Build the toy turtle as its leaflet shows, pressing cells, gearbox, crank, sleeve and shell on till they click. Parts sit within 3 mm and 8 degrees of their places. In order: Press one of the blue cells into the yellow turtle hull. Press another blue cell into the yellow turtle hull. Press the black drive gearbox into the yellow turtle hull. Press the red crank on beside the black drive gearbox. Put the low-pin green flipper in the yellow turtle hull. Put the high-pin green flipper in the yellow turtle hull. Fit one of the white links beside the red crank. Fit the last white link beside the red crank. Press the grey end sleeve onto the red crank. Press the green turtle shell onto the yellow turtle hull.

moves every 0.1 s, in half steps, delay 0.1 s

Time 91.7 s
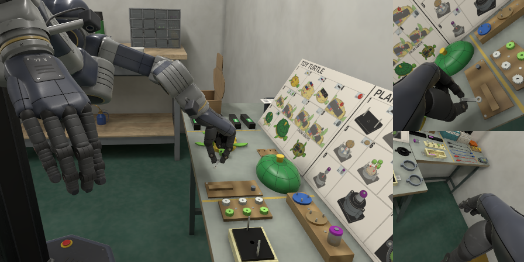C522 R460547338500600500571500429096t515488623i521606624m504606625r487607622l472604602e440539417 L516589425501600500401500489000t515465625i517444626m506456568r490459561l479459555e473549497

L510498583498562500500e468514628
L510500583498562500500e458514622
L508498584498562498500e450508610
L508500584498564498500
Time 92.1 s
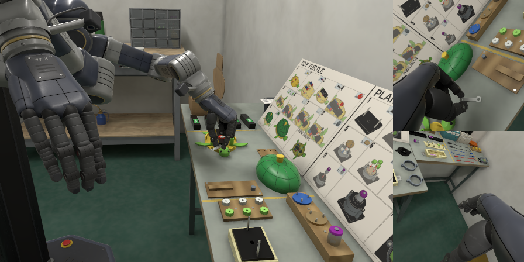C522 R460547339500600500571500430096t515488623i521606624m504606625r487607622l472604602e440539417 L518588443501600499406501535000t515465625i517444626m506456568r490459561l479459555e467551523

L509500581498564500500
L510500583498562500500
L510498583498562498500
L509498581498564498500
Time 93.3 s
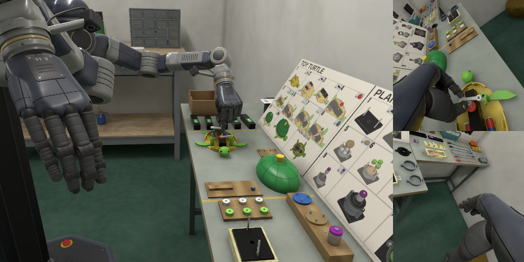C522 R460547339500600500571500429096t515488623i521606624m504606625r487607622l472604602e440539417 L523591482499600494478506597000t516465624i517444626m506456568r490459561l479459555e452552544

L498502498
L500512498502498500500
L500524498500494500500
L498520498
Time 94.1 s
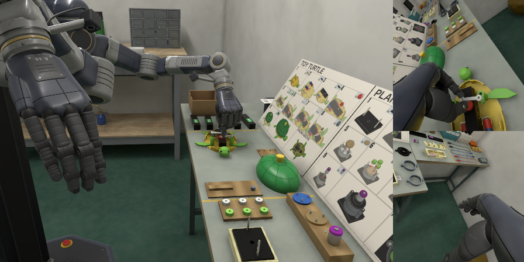C522 R460547339500600500571500429096t515488623i521606624m504606625r487607622l472604602e440539417 L523595481499600495475505597000t516465624i517444626m506456568r490459561l479459555e452555543

L498498498
L500500498
hold
L498498500
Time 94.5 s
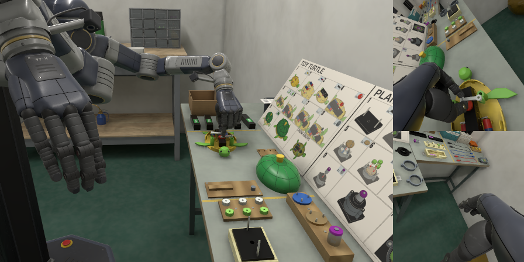C522 R460547339500600500571500429096t515488623i521606624m504606625r487607622l472604602e440539417 L523596481499600495475505597000t516465624i517444626m506456568r490459561l479459555e452555543

L498498500
L498500500
L498502498
L498504498
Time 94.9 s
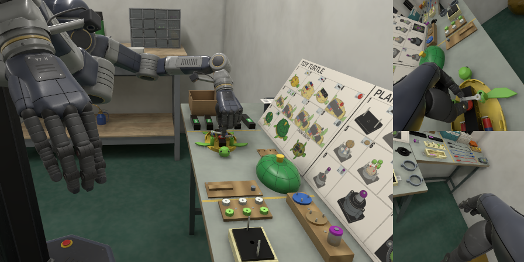C522 R460547339500600500571500429096t515488623i521606624m504606625r487607622l472604602e440539417 L523596482499600495475505597000t516465624i517444626m506456568r490459561l479459555e452555543

hold
L498500498500502500500t499495499
L498498498500504500500
L498498498500506500500
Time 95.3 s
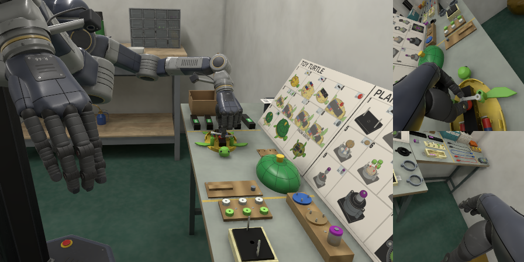C522 R460547339500600500571500429096t515488623i521606624m504606625r487607622l472604602e440539417 L523597481499600495476505597000t516465624i517444626m506456568r490459561l479459555e452555543

hold
L498498500500504500500
L498498500500506500500
hold
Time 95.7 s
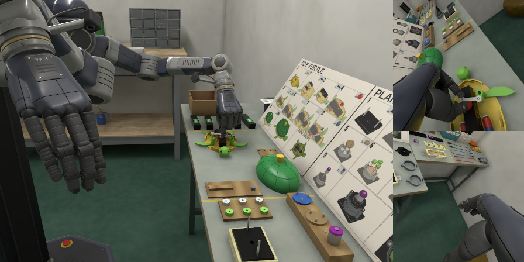C522 R460547339500600500571500429096t515488623i521606624m504606625r487607622l472604602e440539417 L523597481498600495480505598000t515465624i517444626m506456568r490459561l479459555e452555542

L498498498502504498500
L498498498502504498500
hold
L498498500500498500500
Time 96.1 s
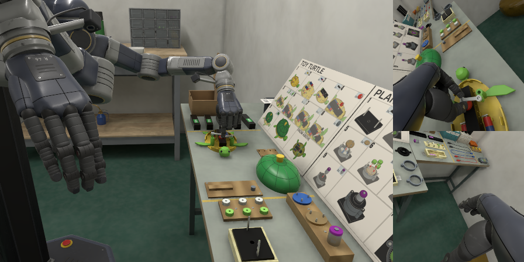C522 R460547339500600500571500429096t515488623i521606624m504606625r487607622l472604602e440539417 L523597481499600495483504598000t515465624i517445626m506456568r490459561l479459555e453555542

L498498500500496500500
hold
hold
Lt501495499
hold
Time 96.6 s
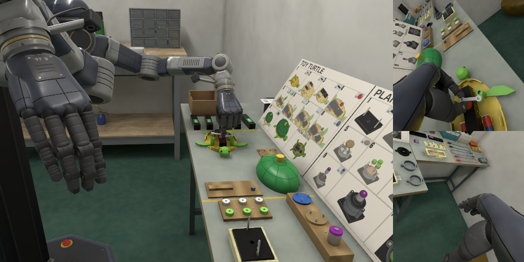C522 R460547339500600500571500429096t515488623i521606624m504606625r487607622l472604602e440539417 L523597482499600495481505598000t515465624i517444626m506456568r490459561l479459555e453555542

L496498496
hold
hold
hold
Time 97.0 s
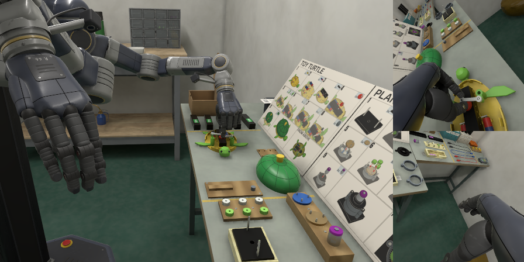C522 R460547339500600500571500429096t515488623i521606624m504606625r487607622l472604602e440539417 L523597481499600495481504598000t515465625i517445626m506456568r490459561l479459555e453555542

Lt501497499i500503499
Lt500501500i500501500
Lt500502500i500498500
Lt500503500i500497500
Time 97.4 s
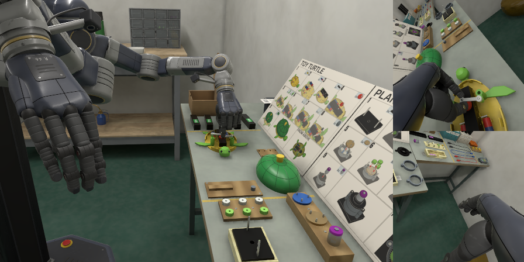C522 R460547339500600500571500429096t515488623i521606624m504606625r487607622l472604602e440539417 L523597481499600495481505598001t515466625i516444626m506456568r490459561l479459555e453555542

Lt500503500i500496500
Lt500504500i499493500m500500502r500500501l500500501
Lt500501500m500501503r500500502l500501502
Li499497499m500501503r500501503l500502503
